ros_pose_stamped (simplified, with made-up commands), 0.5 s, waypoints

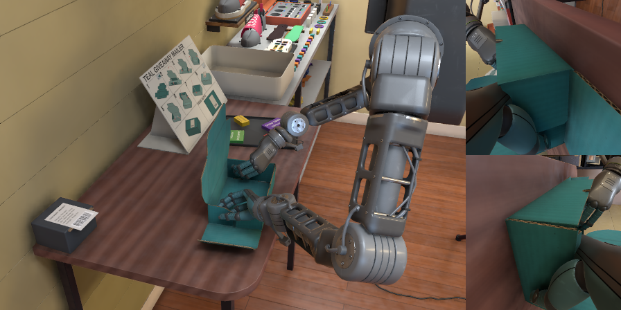R 451 -117 872, 82 -1 -57, -7 99 -12, 4, tips 20 37 124, 20 57 123, 4 56 124, -13 55 120. L 426 105 876, 87 15 -46, -14 99 5, 0, tips 11 -39 124, 20 -52 125, 4 -52 124, -13 -52 122. Base. Camera 71 1099 1741, 26 -80 -54, -95 -30 -2
right_pose: {position: {x: 0.4513, y: -0.1167, z: 0.8724}, orientation: {x: -0.060, y: 0.884, z: -0.037, w: 0.461}}
right_gripper: {position: 0.0039}
right_thumb: {thumb_x: 0.0200, thumb_y: 0.0372, thumb_z: 0.1240}
right_index: {index_x: 0.0204, index_y: 0.0566, index_z: 0.1232}
right_middle: {middle_x: 0.0039, middle_y: 0.0556, middle_z: 0.1241}
right_ring: {ring_x: -0.0126, ring_y: 0.0550, ring_z: 0.1204}
left_pose: {position: {x: 0.4258, y: 0.1045, z: 0.8760}, orientation: {x: -0.046, y: 0.854, z: 0.059, w: 0.515}}
left_gripper: {position: 0.0000}
left_thumb: {thumb_x: 0.0111, thumb_y: -0.0393, thumb_z: 0.1242}
left_index: {index_x: 0.0199, index_y: -0.0517, index_z: 0.1251}
left_middle: {middle_x: 0.0043, middle_y: -0.0521, middle_z: 0.1240}
left_ring: {ring_x: -0.0129, ring_y: -0.0515, ring_z: 0.1216}
base: {forward: 0.0000, left: 0.0000, turn_left: 0.000}

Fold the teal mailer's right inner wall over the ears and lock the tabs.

right_pose: {position: {x: 0.4480, y: -0.1132, z: 0.8734}, orientation: {x: -0.065, y: 0.874, z: -0.027, w: 0.482}}
right_gripper: {position: 0.0000}
right_thumb: {thumb_x: 0.0127, thumb_y: 0.0602, thumb_z: 0.1141}
right_index: {index_x: 0.0201, index_y: 0.0506, index_z: 0.1205}
right_middle: {middle_x: 0.0042, middle_y: 0.0530, middle_z: 0.1222}
right_ring: {ring_x: -0.0126, ring_y: 0.0552, ring_z: 0.1205}
left_pose: {position: {x: 0.4318, y: 0.1098, z: 0.8699}, orientation: {x: -0.047, y: 0.852, z: 0.060, w: 0.518}}
left_gripper: {position: 0.0032}
left_thumb: {thumb_x: 0.0108, thumb_y: -0.0355, thumb_z: 0.1244}
left_index: {index_x: 0.0201, index_y: -0.0557, index_z: 0.1254}
left_middle: {middle_x: 0.0041, middle_y: -0.0562, middle_z: 0.1242}
left_ring: {ring_x: -0.0126, ring_y: -0.0557, ring_z: 0.1217}
base: {forward: -0.0001, left: 0.0001, turn_left: 0.000}
